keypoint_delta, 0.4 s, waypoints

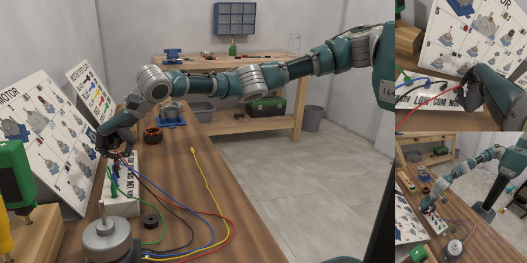R -214 330 607, -2 99 -10, -100 -1 10, 0, tips 18 35 105, 19 53 107, 6 43 66, -9 41 59, -21 40 53. Base. Camera 1222, 0 38 92, 100 1 0

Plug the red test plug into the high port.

R500517500504501503504501503t503519489i504482488m500501496r499501498l500501498 B500500500
